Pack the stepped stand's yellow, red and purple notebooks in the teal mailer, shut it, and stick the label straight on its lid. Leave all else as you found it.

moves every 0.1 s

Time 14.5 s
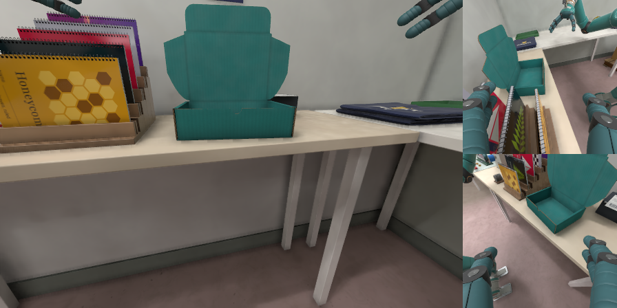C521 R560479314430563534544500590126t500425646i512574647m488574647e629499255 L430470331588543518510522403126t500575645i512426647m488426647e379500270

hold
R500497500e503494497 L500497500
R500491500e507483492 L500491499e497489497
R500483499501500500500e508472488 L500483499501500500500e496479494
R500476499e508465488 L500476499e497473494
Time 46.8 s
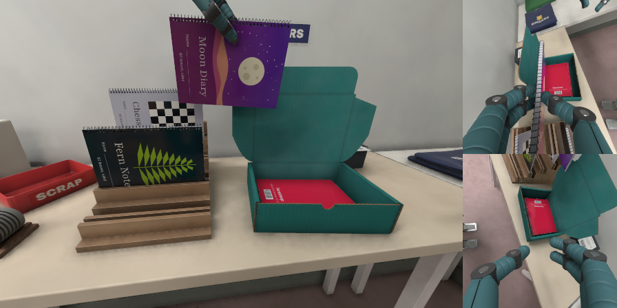C521 R584501298454576546519457588030t500476645i512523646m488523646e638497214 L502481339566571526498535406001t500509645i512491646m488492646e413482289

L537533489507501499500
L537534490507501499500
L537534491507501499500
L537535492507500498500
L536535493508500498500
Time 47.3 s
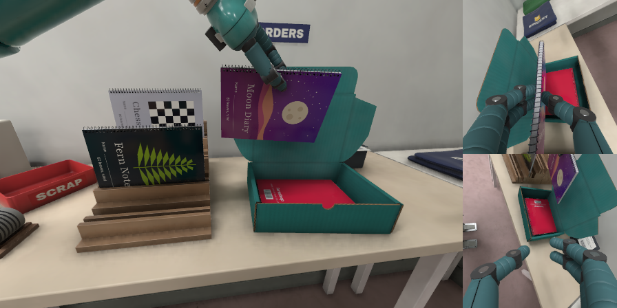C521 R584501298454576546519457588030t500476645i512523646m488523646e638497214 L523500334568566533498547412001t500509645i512491646m488492646e421495289

L537535493508500498500
L536534493507500498500
L531530494506500499500
L524523495506500499500
L513513497
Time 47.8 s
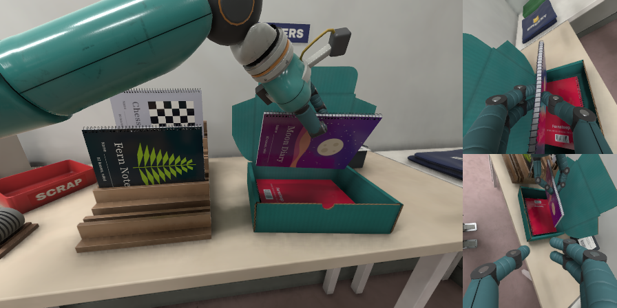C521 R584501298454576546519457588030t500476645i512523646m488523646e638497214 L541517331569559541499558419001t500509645i512491646m488492646e432507286

L504504499
hold
hold
L500513503503500500500
L500525505505500500500
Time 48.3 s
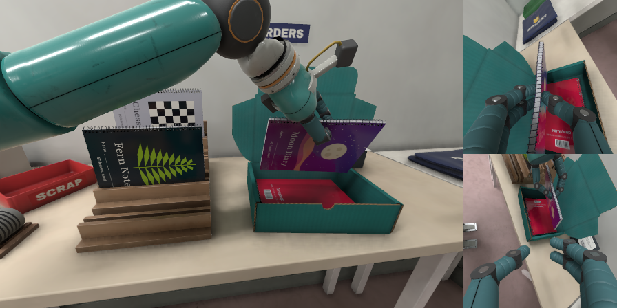C521 R584501298454576546519457588030t500476645i512523646m488523646e638497214 L542518331570558542499559420001t500509645i512491646m488492646e433509285

L500532506506500500500
L500530506507500500500
L500526503507500500500
L500520501507500500500t500482491i500516493m500515493
L499514500t500494497i500505498m500505498
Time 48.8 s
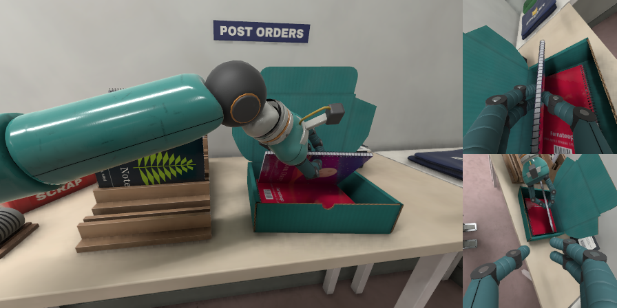C521 R584501298454576546519457588030t500476645i512523646m488523646e638497214 L542535334570552549499570428001t500509645i512491646m488492646e432518279

L498510500499500500500t500501500i500499500m500499500e497501499
L498505500496500500500t500502500i500498500m500498500
L498503501494500500500t500502500i500496500m500497500
L498503501493500500500t500503499i500495500m500496499
L498503501492499501500t500503499m500496499
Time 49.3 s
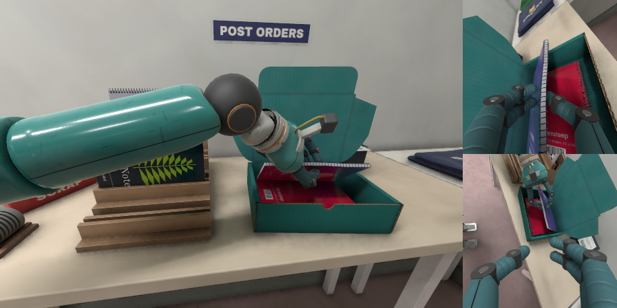C521 R584501298454576546519457588030t500476645i512523646m488523646e638497214 L541538334570555545499564423009t500514645i512487646m488488646e432518280

L499504501488499502500t500513499i500489500m500488500
L500506501485499503500t500523500i500482501m500481501
L500508501483498504500t500524499i500484500
L501509501483498504500t500511500i500496500m500496500
L501509501483498504500t500511499i500494500m500494500
